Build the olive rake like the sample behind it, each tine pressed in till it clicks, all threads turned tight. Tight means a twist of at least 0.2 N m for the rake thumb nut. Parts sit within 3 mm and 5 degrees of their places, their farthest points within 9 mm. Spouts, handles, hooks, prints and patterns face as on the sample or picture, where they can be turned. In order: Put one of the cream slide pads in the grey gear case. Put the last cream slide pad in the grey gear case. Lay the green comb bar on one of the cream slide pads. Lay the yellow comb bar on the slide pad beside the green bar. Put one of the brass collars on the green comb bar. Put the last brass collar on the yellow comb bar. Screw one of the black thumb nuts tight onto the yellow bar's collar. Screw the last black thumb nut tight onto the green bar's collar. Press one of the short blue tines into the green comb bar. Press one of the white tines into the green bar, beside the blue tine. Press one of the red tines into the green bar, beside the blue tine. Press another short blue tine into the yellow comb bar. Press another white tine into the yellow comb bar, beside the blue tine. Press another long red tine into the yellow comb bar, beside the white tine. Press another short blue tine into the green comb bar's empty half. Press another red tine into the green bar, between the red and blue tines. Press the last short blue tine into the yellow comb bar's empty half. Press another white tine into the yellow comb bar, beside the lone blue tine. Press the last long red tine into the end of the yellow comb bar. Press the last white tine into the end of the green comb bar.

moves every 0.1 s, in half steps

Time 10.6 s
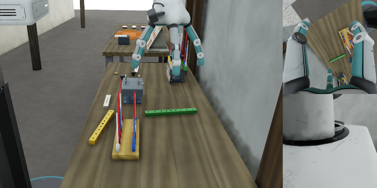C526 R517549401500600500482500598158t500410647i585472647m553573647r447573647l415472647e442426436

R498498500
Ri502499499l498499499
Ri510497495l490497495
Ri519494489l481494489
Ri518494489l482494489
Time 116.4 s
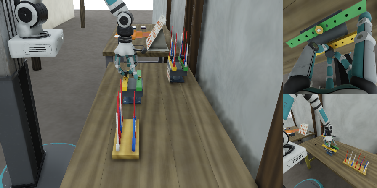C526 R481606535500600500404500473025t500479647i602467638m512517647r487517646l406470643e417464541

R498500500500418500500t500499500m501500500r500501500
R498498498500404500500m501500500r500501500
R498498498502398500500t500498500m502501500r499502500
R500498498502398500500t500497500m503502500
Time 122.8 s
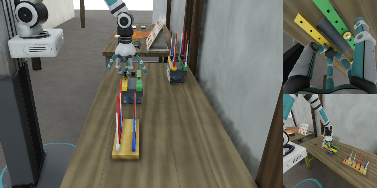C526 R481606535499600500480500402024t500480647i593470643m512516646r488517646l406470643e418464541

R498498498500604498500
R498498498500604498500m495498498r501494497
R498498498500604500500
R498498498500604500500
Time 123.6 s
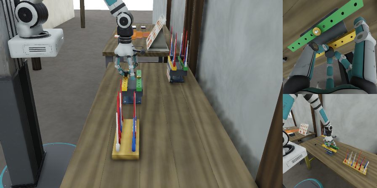C526 R481606535500600500400500492023t500480646i593470643m512515646r488516646l406470643e418464541

R498498500500504500500
hold
Rt500505498r501496499
R498498498500498500500t500502499m498500499r500498499
R498498498500494500500t500499500m500501500r500501500
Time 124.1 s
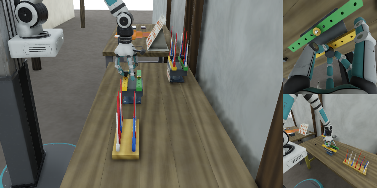C526 R481606535500600500400500491024t500480647i593470643m513516646r488516646l406470643e418464541

R498498498500474500500
R498498498500448500500t500499500m500501500r499501500
R498498500500424500500m501501500
R498498500500406500500t500498500m502502500r499502500
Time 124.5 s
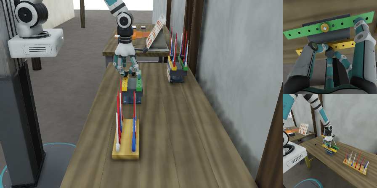C526 R481606535500600500415500448027t500478647i593470643m513517646r487518646l406470643e418464541

R498500498500400500500t500497500m502502500r499502500
R498500498500398500500t500497499
R500498498500398500500i508497495m501502500l492497495
R500498500502398500500t500499500i513496492l487496491
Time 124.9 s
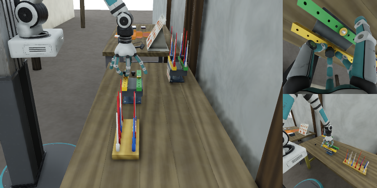C526 R481606535500600499466499406032t500475646i595469642m515519646r486519646l405469642e418464541

R498498500502398500500i513496491l486495490
R498498498500396500500i510497492m500501500l489496492
R498498498500396500500i504499496r500501500l493498494
R498498498500398500500l496499497
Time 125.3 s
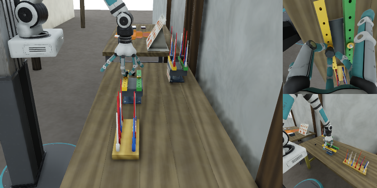C526 R481606535500600500543500410033t500475647i606466635m515520646r486520646l390464631e418464541

R498498498500398500500
R500498500500398500500r499500501l498500499
R500500500500398500500
R498500498500398500500
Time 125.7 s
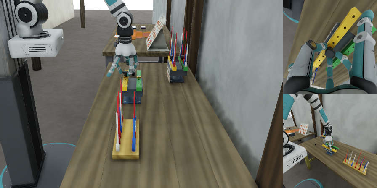C526 R481606535500600500597500475034t500475647i605466636m515520646r485520647l387464629e418464541

R498498498500398500500
R498498498500398500500
R498498500500398500500
R498498500500398500500
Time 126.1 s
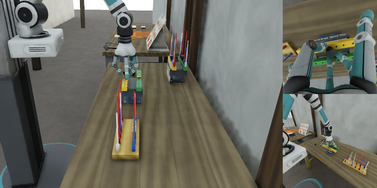C526 R481606535500600500587500550034t500475647i605466636m515520646r485520647l387464629e417464541

R498498498500396500500
R498500498500396500500
R498500498500398500500
R500498500500398500500
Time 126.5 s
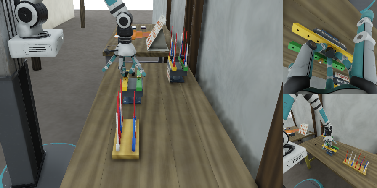C526 R481606535500600500526500597034t500475647i605466636m515520646r485520647l387464629e418464541

R500498500500398500500
R498498500500398500500
R498498498500398500500
R498498498500398500500
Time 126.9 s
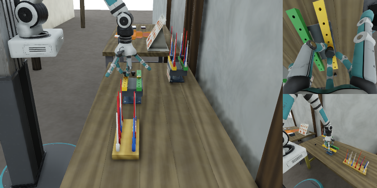C526 R481606535500600500450500587034t500475647i605466636m515520646r485520647l387464629e418464541

R498498498500398500500
R498498498500404500500
R498498500500416500500
R498500500500440500500
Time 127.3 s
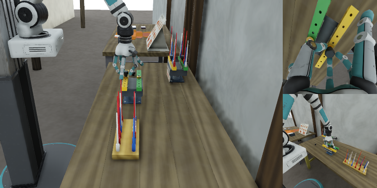C526 R481606535500600500407500537034t500475647i605466636m515520646r485520647l387464629e418464541

R498500498502472500500
hold
R498498498500500500500
hold
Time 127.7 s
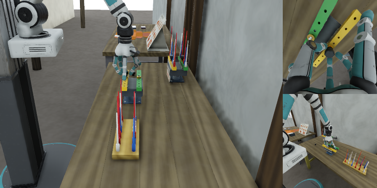C526 R481606535499600500405499530034t500475647i605466636m515520646r485520647l387464629e418464541

hold
R500498500500496500500t500503500i508497493m498498500r503497500
R500498500500494500500t500505500m497497500r504496500
R498498498500496500500t500505500m497496500r504495500
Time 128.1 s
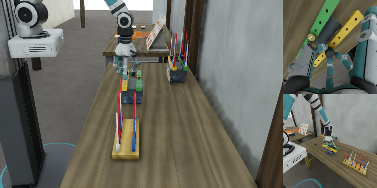C526 R481606535499600500404499528029t500477647i610464632m514519647r487518647l387464629e418464541

Rt500505500i503499497m497496500r504495499
Rt500501500m497496500r501499499
R498500498500504498500t500502499m499499500r502497499
R498500498500528498500t500505497i498501501m498497498r504495497l501500501
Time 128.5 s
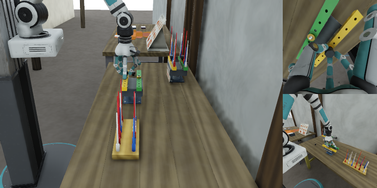C526 R481606535500600500405500531025t500479647i613463629m512516647r488517648l387464629e418464541

R498498500500558500500t500507496i494502505m497496497r505493496l505501504
R500498500500582500500t500507497i494502505l507502506
R500498498500594500500i494502505m496499498r502493497l506502505
R498498498500600500500i494502505m494500498l506502505
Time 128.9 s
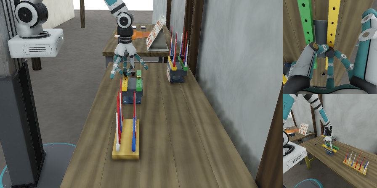C526 R481606535500600500441500581023t500481646i606466635m514514646r491518647l394466635e418464541

R498498498500602500500t500505498i494502504m493500498r500492497l506502505
R498498498500602500500i494502504m492500498r500491497l506502504
R498500500500604500500i494502504l503501502
R500498500500604498500i494502504m492501498r498491497
